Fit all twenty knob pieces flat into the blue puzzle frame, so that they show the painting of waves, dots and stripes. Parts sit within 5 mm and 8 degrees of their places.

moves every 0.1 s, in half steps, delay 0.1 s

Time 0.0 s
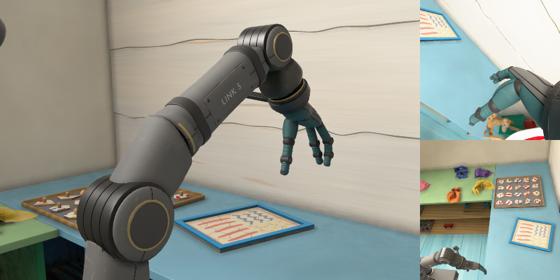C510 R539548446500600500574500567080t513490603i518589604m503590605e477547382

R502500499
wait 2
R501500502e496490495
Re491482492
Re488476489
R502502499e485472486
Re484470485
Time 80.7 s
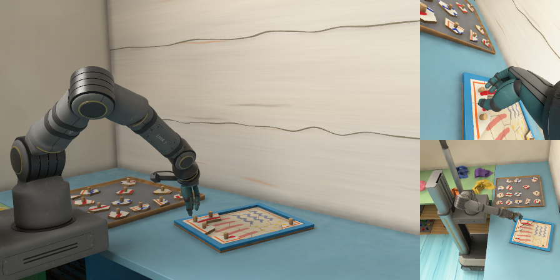C510 R480606583504600507509493599026t513520604i518559605m503558605e443518498

R366500605497434503500
R360500601496432501500
R356498597496432501500
R352498592496434501500
R350498587496434501500
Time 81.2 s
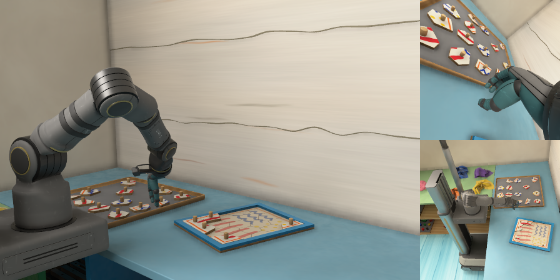C510 R453606603501600504466496594026t513520604i518559605m503558605e450519510

R347500581496434501500
R346500576496434501500
R354502570497438500500
R364506561497444500500
R389512547499454498500
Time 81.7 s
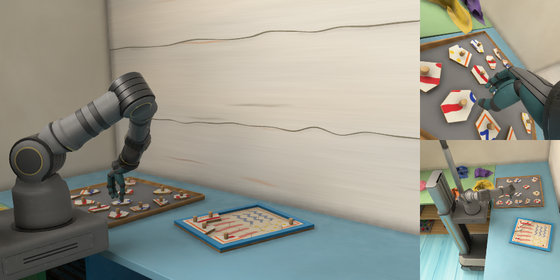C510 R419606621500600501424499565026t513520604i518559605m503558605e455523538

R416514534499464498500
R448514522500478500500
R471510512500488500500
hold
hold
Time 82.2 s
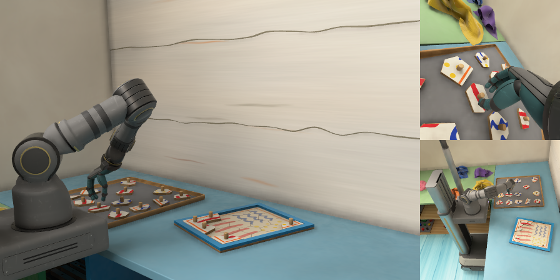C510 R407609626500600500414500551026t513520604i518559605m503558605e454527550

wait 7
R502498499
hold
hold
R502508499
R500518497
R500526497
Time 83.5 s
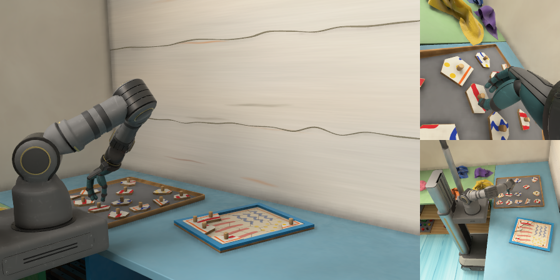C510 R407610626500600500414500551026t513520604i518559605m503558605e454527550

R499526498
R500516500
hold
hold
hold
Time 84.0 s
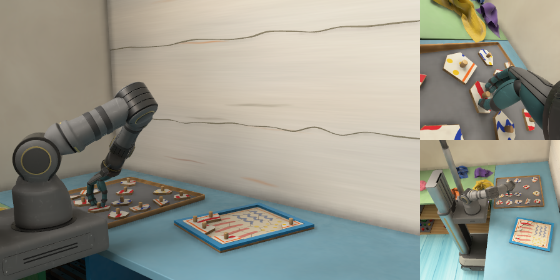C510 R407614626500600500414500551026t513520604i518559605m503558605e454529551

Rt501506500i500494500m500494500
Rt501511500m500493501
Ri500493500m500493500
Rt500506500i500493500m500493500
hold
hold
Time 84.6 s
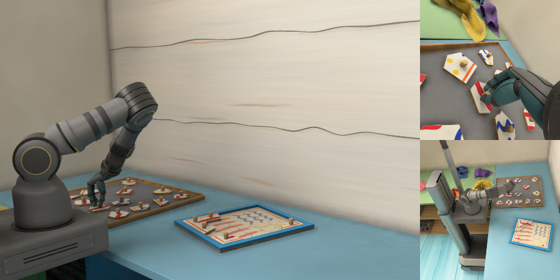C510 R407614626500600500414500551007t514530605i518550606m503550606e454529551

Rt500502500m501496499
Rt499503500m501496498
Rt499504500m501495498
Rt499505499m501495497
Rt498505498
Rt498505497m500494497
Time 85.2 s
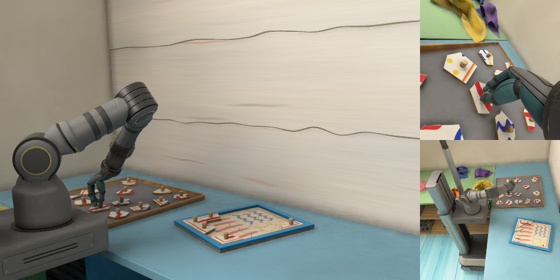C510 R407614626500600500414500551005t514530605i518548605m504548605e454529551

hold
hold
hold
hold
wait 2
R502490499
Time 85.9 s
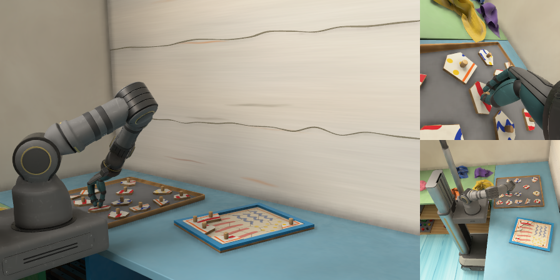C510 R407614626500600500414500551005t513530604i518548605m504548605e454529551

R502480499
R500464500
R500456500
R500456500
R502464499
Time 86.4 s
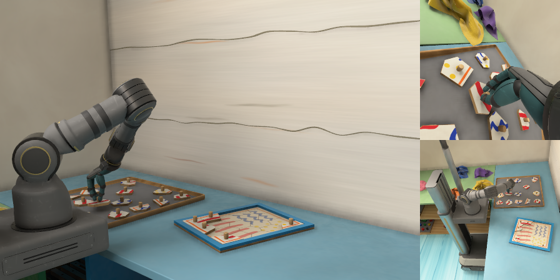C510 R407608626500600500414500551005t513530604i518548605m504548605e454526549

R502476499
hold
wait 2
R501500502
hold
R504500502500502500500
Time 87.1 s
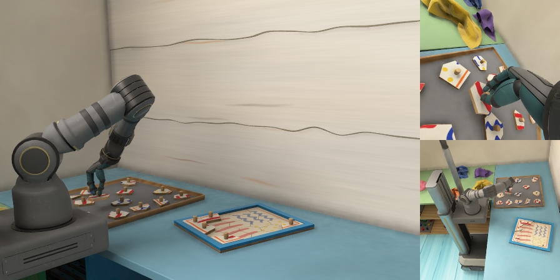C510 R407604626500600500414500551005t513530604i518548605m504548605e453524548

R508498501500506500500
R524498500499518498500
R545498500497534497500
R569496500496554495500
R586496501496568495500
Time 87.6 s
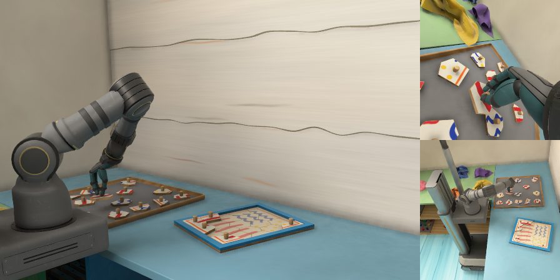C510 R412604626501600499421502562005t513530604i518548605m504548605e452520545

R598496499495576494500
R601496499493580492500
R601494497492580494500
R600494495490582495500
R601494491492582497500
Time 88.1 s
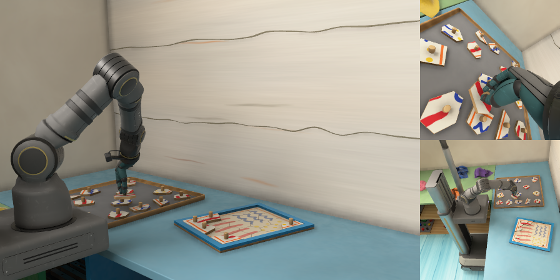C510 R432603626503600492466508594005t513530604i518548605m504548605e441508542

R599494488492582497500
R599494485492580497500
R596494482493580498500
R594494476494582500500
R593496469497582500500
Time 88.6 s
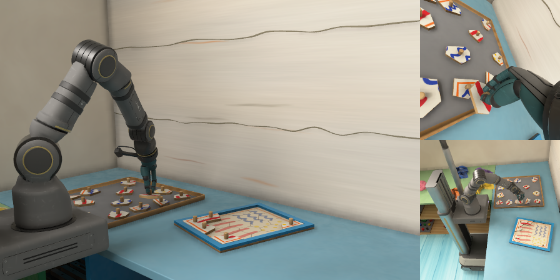C510 R453603622497599486525515596005t513530604i518548605m504548605e429501548

R592496465499582498500
R589498459500580497500
R585500455502580496500e470500529
R584500450503580495500
R583502446503582492500
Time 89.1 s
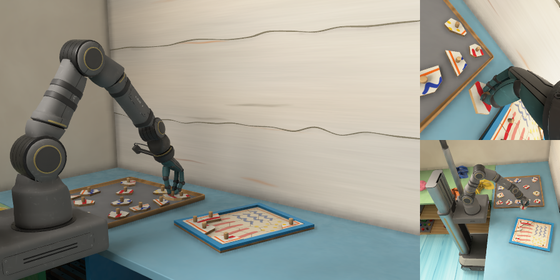C510 R471602614490599490575514565005t513530604i518548605m504548605e422500554

R579504441504582489500
R578504437502582487500
R575504434501582486500
R575504431498582486500
R574504430498580486500
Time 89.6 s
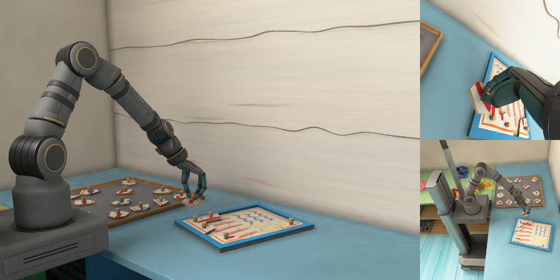C510 R488603601493600498599507511005t513530604i518548605m504548605e417503563

R570506431497578487500
R565508435497572487500
R553510443495562491500
R543514455496550493500
R530514468497534497500
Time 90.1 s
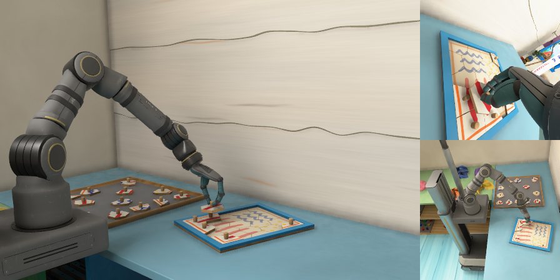C510 R501605587501600497591498459005t513530604i518548605m504548605e420511571

R520512480499520498500
R509506489499510498500
hold
hold
hold
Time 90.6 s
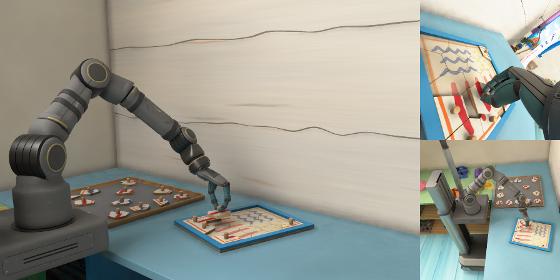C510 R504606584502600496585496447005t513530604i518548605m504548605e422513573

R500510500501500502500
R500520500
R501526502
R503526500
R502522499
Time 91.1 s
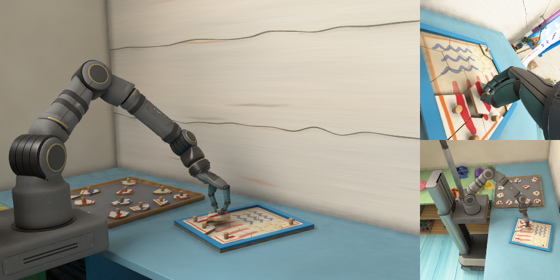C510 R504610584501600496585497447005t513530604i518548605m504548605e423515574

R500518500
R497512500
R494508500
R494504500
R496504498
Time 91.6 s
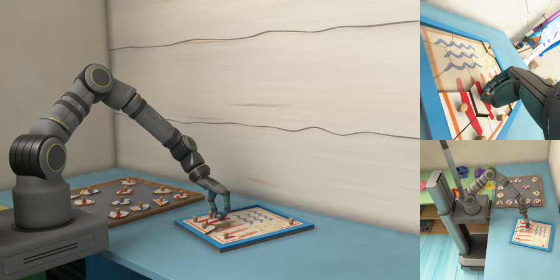C510 R504613584501600496585497447005t513530604i518548605m504548605e423517575

R497506500
R499506498
R500504500
hold
hold
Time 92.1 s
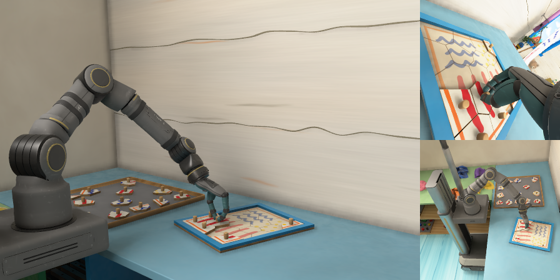C510 R503614584501600496585497447005t513530604i518548605m504548605e423517576

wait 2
Rt497488500i499507500m500507499
Rm501507499
Rt498487499m501507499
R502500499t499492499i500507500m500509500
Rt499498500m499507501
Rt499501501m499505501
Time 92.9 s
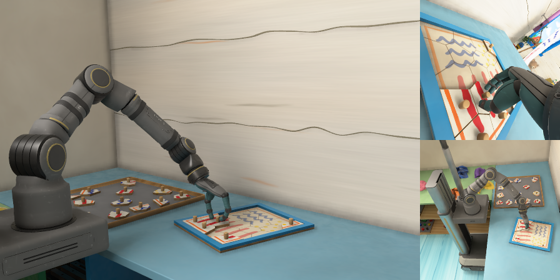C510 R503614584501600496585497447025t511517603i517556605m504556604e423517576

Rt500503501
Rm500500501
hold
hold
R500484500t502501500i500499500m500499500
R500470500
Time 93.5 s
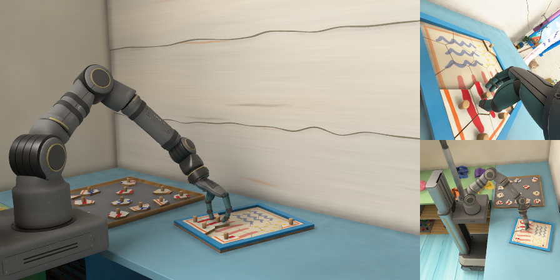C510 R503614584501600496585497447028t510519604i517559605m504560606e423517576

R498458501501498502500m500499500
R495458504501496502500t501500500
R482466519500484503500
R465480536501470504500
R445490559502452506500
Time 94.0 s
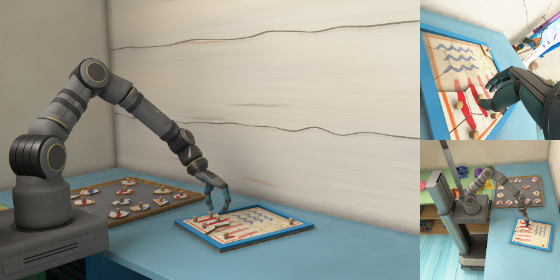C510 R502607585501600497587498450026t512520604i517559605m504559605e421512573

R431494573504438507500
R421496583502428509500
R415496585502426509500
R412496585501424510500
R411496583501424513500
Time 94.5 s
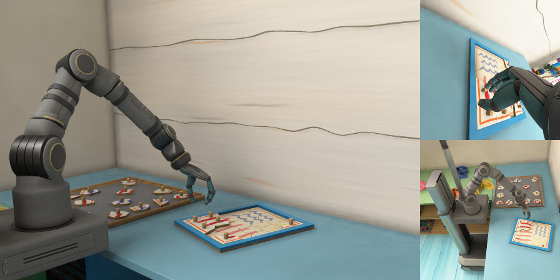C510 R488605600497600498600503492026t512520604i517559605m504559605e414506568

R411496581499424511500
R410494576499424511500
R407494573498424510500
R405496568495424510500
R402496565497426508500
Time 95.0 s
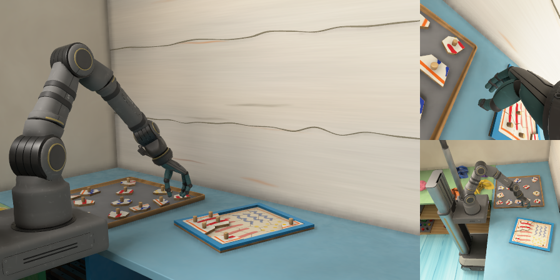C510 R469605618491599493588511546026t512520604i517558605m504559605e414502562

R398498560495426507500
R396498554497424505500
R393498551498424504500
R391498545500424503500
R390500541503424503500
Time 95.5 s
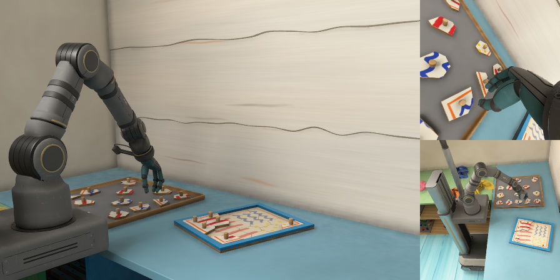C510 R445604632494599485545516588026t512520604i517558605m504559605e420502559

R387502535506424500500
R386502531508424501500
R382504526511424501500
R381504522512424505500
R381504519514424507500
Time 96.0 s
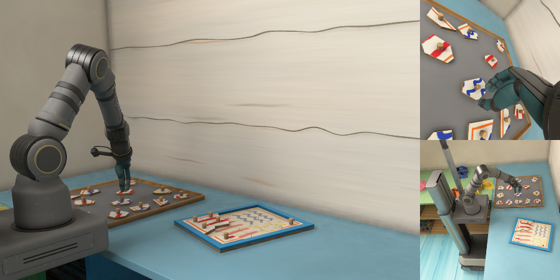C510 R423605639502599487497513599026t512520604i517558605m504559605e425504559

R383502518514426507500
R388504515512430508500
R397508513509436508500e553568530
R419514510508448506500
R437518507505460506500
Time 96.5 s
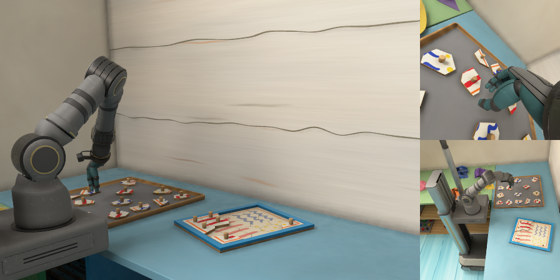C510 R397606644502600498443503582026t512520604i517558605m504559605e437517565

R460516503503474503500
R477510501501486502500
hold
hold
hold
